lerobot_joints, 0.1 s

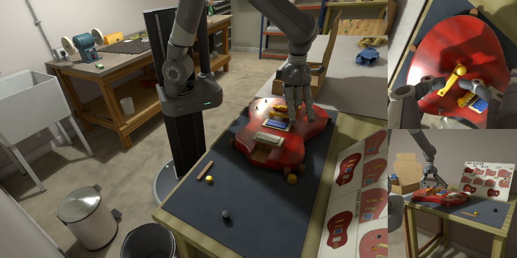R joints -58 16 -7 113 -14 60 51, 353 379 930, 1 0 -100, 96 -28 1, 25, tips 0 -25 158, 30 124 157, 0 23 160, -30 123 159. Torso joints 673. Base. Camera 995 -121 1386, -81 13 -58, 24 96 -11
{"j1.pos": -58.5, "j2.pos": 16.1, "j3.pos": -7.0, "j4.pos": 112.5, "j5.pos": -14.0, "j6.pos": 59.6, "j7.pos": 51.0, "grip.pos": 16, "thumb_x.pos": 0.0, "thumb_y.pos": -25.0, "thumb_z.pos": 157.9, "index_x.pos": 30.3, "index_y.pos": 124.4, "index_z.pos": 157.2, "middle_x.pos": 0.0, "middle_y.pos": 23.1, "middle_z.pos": 160.1, "ring_x.pos": -30.3, "ring_y.pos": 122.7, "ring_z.pos": 158.8, "t1.pos": 673.3, "forward.pos": 0.0, "left.pos": 0.0, "turn_left.pos": 0.0}

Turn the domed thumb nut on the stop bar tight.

{"j1.pos": -57.0, "j2.pos": 19.1, "j3.pos": -7.2, "j4.pos": 108.3, "j5.pos": -14.0, "j6.pos": 61.5, "j7.pos": 48.6, "grip.pos": 16, "thumb_x.pos": 0.0, "thumb_y.pos": -25.1, "thumb_z.pos": 158.0, "index_x.pos": 30.3, "index_y.pos": 124.2, "index_z.pos": 157.5, "middle_x.pos": 0.0, "middle_y.pos": 22.5, "middle_z.pos": 160.3, "ring_x.pos": -30.3, "ring_y.pos": 124.9, "ring_z.pos": 156.9, "t1.pos": 673.3, "forward.pos": 0.0, "left.pos": 0.0, "turn_left.pos": 0.0}
